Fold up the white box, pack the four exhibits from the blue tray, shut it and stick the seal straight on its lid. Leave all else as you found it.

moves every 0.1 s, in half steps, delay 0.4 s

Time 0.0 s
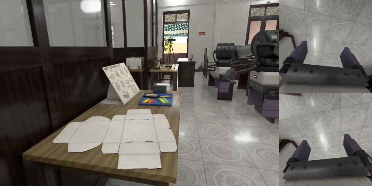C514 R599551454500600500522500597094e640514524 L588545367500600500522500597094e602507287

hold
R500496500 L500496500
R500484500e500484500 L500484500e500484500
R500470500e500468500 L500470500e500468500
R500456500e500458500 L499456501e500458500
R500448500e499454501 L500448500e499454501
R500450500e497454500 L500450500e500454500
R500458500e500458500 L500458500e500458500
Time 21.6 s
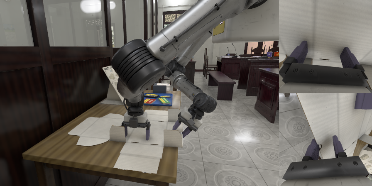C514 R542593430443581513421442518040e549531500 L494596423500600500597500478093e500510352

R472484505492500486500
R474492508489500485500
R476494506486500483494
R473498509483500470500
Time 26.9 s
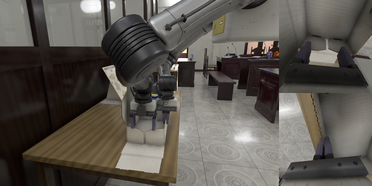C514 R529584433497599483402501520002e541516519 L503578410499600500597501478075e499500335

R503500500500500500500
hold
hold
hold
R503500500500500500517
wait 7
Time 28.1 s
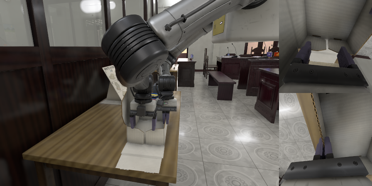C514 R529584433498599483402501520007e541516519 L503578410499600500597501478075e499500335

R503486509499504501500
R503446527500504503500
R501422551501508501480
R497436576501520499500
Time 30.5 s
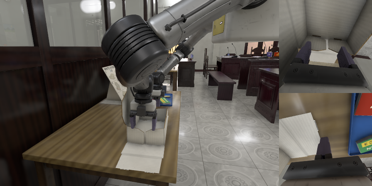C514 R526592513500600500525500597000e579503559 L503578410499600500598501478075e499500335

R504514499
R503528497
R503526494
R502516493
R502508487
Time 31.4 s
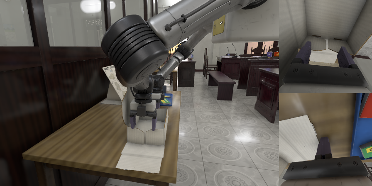C514 R525596511500600500525500597000e577506557 L503578410499600500598501478075e499500335

R499474490466498490500
R498476489469492496500
R496480487474488502500
R496480484477488505500
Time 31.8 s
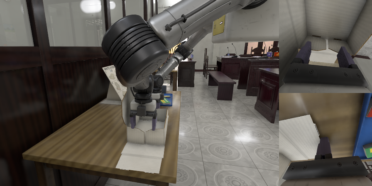C514 R525595510507599490525508597000e577505557 L503578410499600500598501478074e499500335

R498480483477488505540
R495474472471492508540
R493468460468500513540
R496466457478508515540
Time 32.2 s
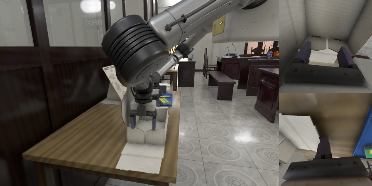C514 R525591509510596473520525595000e578503559 L503578410499600500598501478075e499500335

R498464463494512514540
R497462470500512514540
R497462470501512513540e507484510
R494452456504508507540
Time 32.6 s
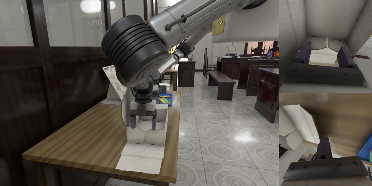C514 R523584503504589454514545588007e582501561 L503578410499600500598501478074e499500335

R491444437507502502535
R487448425510500499500
R486460420509500497500
R486478423509500497500
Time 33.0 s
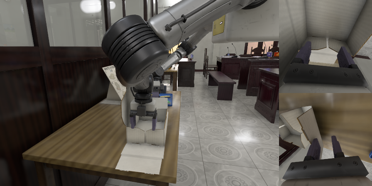C514 R522575496491588454518547587043e583498563 L503578410499600500598501478074e499500335

R486496426509500497500
R490524433
R492550445503500500500
R495564453507500499500e468540451
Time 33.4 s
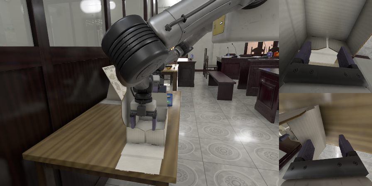C514 R519565480492591460518541589073e573503557 L503578410499600500598501478075e499500335

R497560462514500498472
R500538486511500498500
R505514509
hold
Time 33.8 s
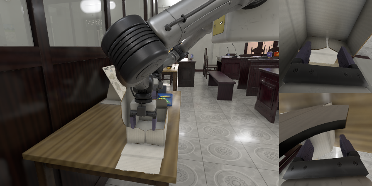C514 R516572466492593464519537591074e565512547 L503578410499600500598501478075e499500335

hold
hold
hold
hold
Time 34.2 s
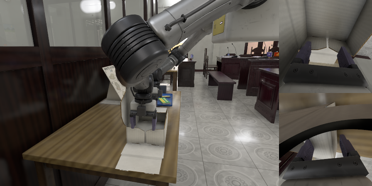C514 R516578464494595469519531593074e563514544 L503578410499600500597501478075e499500335

R504502502500500500472
hold
R503502500
hold
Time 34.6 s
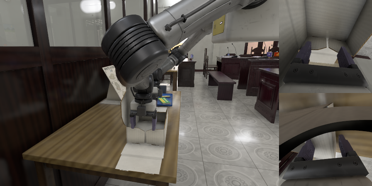C514 R516578464493595469519531593060e563514544 L503578410499600500597501478074e499500335

hold
hold
hold
hold
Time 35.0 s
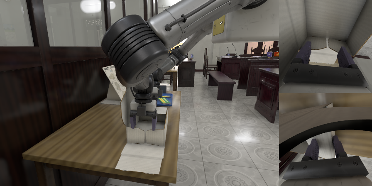C514 R516578464493595469519531593042e563514544 L503578410499600500597501478075e499500335

R501502499
hold
R501502499
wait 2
R500502492
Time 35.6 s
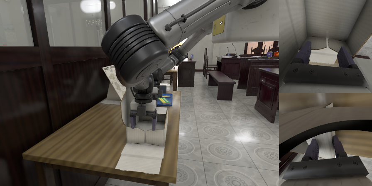C514 R516578464493595469519531593042e563514544 L503578410499600500597501478075e499500335

R499506484503500500500
R499522484511500498500
R502538487519500496500
R502534487514500498500
R503520492
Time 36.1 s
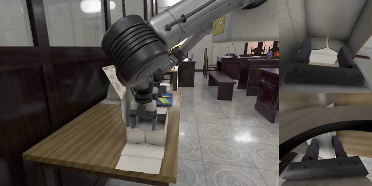C514 R515578463494595470519530593042e562515543 L503578410499600500598501478075e499500335

hold
hold
R504526496514500498500
R504544496527500494505
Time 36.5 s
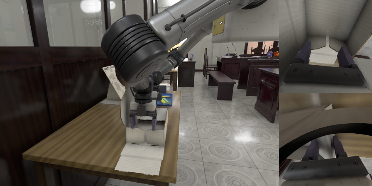C514 R515583462496598480520521596042e559517538 L503578410499600500598501478075e499500335

R507542507527500494500
R509534522521500496500
R509528522514500498500
R505520511
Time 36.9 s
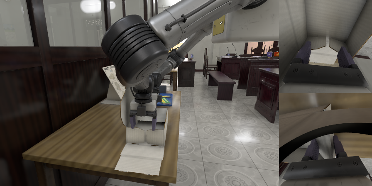C514 R515587461498599489520511597042e556519534 L503578410499600500598501478075e499500335

R504512504
hold
hold
hold
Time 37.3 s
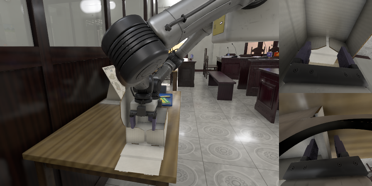C514 R516592464500600500520500598047e555520531 L503578410499600500598501478075e499500335

hold
L501484466500496497460
L498460433500488497460
L491462426500468497460
R503510497 L491484435499448499500
L492502442500440500460
L493510443500438500460
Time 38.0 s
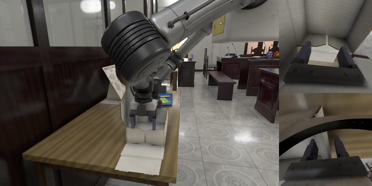C514 R516592465500600500520500598047e555520532 L503574403499600500598501482075e501497327

L491514443500438500460
L491520446500438500461e530496461
L492526447500438500500
L493530449500438500500
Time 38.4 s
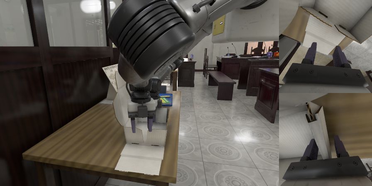C514 R516592465500600499520501598047e555520532 L500573390500600500597500524039e508495315

L493532452500438500500
L492534453500438500500
L492538453500438500500
L493540454500440500500
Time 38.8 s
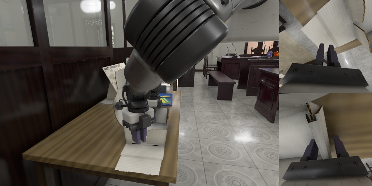C514 R516592465500600500520500598047e555520532 L498578378500600500575500566003e515495307

L493542452500444500500
L493542452500452500500e515504489
L497528467500472500500
hold
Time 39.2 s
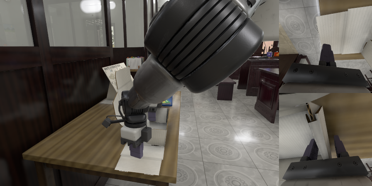C514 R516592465500600500520500598047e555520532 L496586368500600500537500593000e521497303

hold
hold
L501514499
L501528499
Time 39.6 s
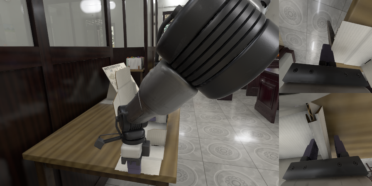C514 R516592465500600500520500598047e555520532 L495592362500600501515499599000e523498301

L506526503
L505516509
L505508514
L505502517500500497500
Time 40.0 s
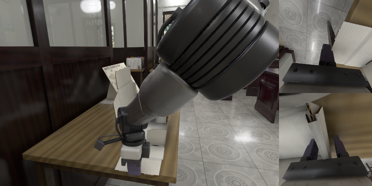C514 R516592465500600500520500598047e555520532 L495594361500600500515500599000e523499302

L504494513506500489500
L503488506512500481500
L501480504521500478500
L501476507526502478500
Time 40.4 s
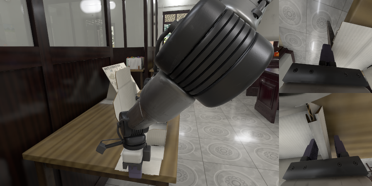C514 R516592465500600500520500598047e555520532 L496597364501600500515500599000e522501304

L501476507526508484500
L501482510523512492500
R503510500 L502484511520514495500
L502482514521512496540
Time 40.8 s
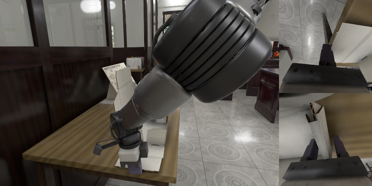C514 R516592465500600500520500598047e555520532 L496593365516598514515484598000e522499302

L506474527528506498540
L510468537533500500540
L511466539524494505540
L512466533511488509540
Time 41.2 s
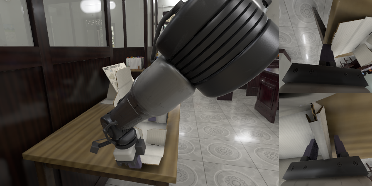C514 R516592465500600500520500598047e555520532 L496588367523593528522467592000e523497300

L510466529504486513540
L510464529502486514540
L513454543500492508540
L515444560494498503540e478496515
